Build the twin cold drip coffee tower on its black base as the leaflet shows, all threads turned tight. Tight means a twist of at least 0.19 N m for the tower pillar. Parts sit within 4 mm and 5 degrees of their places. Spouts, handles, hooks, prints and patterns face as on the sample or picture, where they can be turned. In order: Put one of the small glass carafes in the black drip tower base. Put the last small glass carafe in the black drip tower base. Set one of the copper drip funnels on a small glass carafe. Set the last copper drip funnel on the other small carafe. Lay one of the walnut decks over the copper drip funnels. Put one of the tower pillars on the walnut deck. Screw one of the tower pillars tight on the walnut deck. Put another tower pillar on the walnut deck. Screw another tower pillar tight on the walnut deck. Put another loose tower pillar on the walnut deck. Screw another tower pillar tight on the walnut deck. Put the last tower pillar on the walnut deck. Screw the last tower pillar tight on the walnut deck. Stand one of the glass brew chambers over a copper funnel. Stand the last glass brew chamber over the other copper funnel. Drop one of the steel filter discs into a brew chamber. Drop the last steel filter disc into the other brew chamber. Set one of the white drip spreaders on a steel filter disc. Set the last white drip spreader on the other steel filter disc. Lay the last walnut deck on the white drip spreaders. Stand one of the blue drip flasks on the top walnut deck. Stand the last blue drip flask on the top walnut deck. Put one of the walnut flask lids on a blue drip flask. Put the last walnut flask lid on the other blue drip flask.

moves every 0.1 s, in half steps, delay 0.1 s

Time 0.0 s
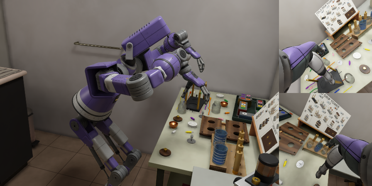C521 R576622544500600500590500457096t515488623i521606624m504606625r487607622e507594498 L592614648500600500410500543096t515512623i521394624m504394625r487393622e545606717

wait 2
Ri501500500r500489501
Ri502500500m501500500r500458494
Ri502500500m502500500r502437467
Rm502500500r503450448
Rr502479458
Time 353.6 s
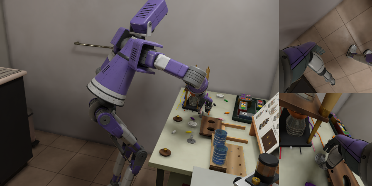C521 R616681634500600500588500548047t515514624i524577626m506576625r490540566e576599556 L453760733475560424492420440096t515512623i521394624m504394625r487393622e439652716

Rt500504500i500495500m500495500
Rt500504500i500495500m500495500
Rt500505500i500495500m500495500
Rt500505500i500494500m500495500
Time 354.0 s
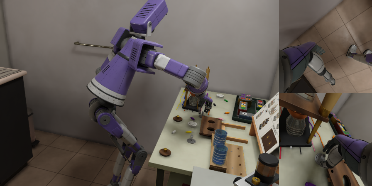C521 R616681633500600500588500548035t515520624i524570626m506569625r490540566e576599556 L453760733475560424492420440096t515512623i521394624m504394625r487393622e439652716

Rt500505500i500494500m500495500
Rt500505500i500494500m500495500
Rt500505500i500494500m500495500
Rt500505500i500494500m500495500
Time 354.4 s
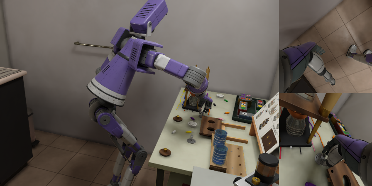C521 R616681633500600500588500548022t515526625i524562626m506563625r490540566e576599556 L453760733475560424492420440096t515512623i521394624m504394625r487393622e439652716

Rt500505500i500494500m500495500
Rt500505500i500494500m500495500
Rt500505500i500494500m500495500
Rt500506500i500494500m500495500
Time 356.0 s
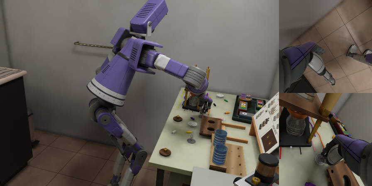C521 R616681634500600500588500548006t515533624i524553626m506555625r490541558e576599556 L453760733475560424492420440096t515512623i521394624m504394625r487393622e439652716

R500482500t501510497m500496498r500501499
R498474501r500501499
R500454500
R500434500t502511497i498493497r499501499
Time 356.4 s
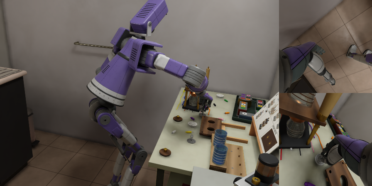C521 R616676633500600500588500548006t515534624i525553626m506554625r490542557e575598555 L453760733475560424492420440096t515512623i521394624m504394625r487393622e439652716

R501410502t502512496m499495498
R501396502
R506388509500498500500m500495498e494464493
R512394522498496501500t502511497
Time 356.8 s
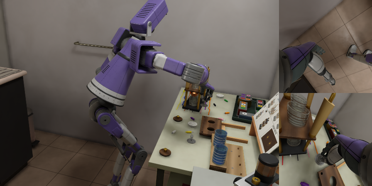C521 R616657634500600500588500548004t515534624i525553625m506554625r489543556e572593552 L453760733475560424492420440096t515512623i521394624m504394625r487393622e439652716

R525404545498492501500
R534418565501488502500
R545440583501484502500
R550458592500482500500
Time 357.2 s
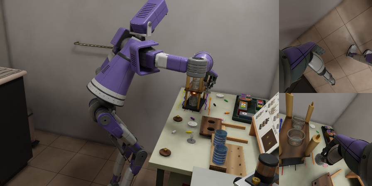C521 R621639644499600500585500553005t515534624i525553625m506554625r489543556e577586557 L453760733475560424492420440096t515512623i521394624m504394625r487393622e439652716

R553468598499482498500e556474584
R552470600501482498500
R542468603502480499500
R523468601500476500500
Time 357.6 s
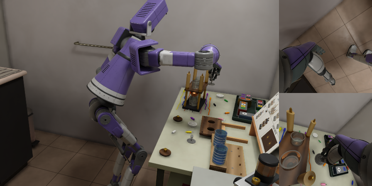C521 R632632664500600500577500564005t515534624i525553625m506554625r489543556e589581574 L453760733475559424492420440096t515512623i521394624m504394625r487393622e440652716

R493460595501474498500
R465456592501470498500e517476564
R440462578500470500500
R428472569500470500500
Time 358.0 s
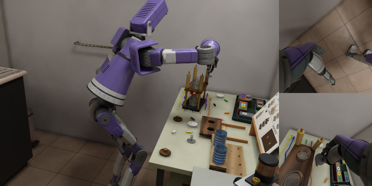C521 R629624684500600500563500578005t515534624i525553625m506554625r489543556e595578590 L453760733475560424492420440096t515512623i521394624m504394625r487393622e440652716

R439506552502478499500
R459538534502486499500
R481546515501494502500
R493532506
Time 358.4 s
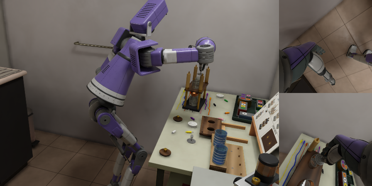C521 R618626693500600500551500586005t515534624i525553625m506554625r489543556e596578597 L453760733475560424492420440096t515512623i521394624m504394625r487393622e439652716

R500516500
hold
hold
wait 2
R499500498499500498500
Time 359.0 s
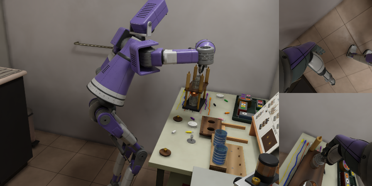C521 R618629694499600500551500586005t515534624i525553625m506554625r489543556e596580598 L453760733475560424492420440096t515512623i521394624m504394625r487393622e439652716

R497500497501500496500
R497504497
R499508498e499498498
R500512500e500500500
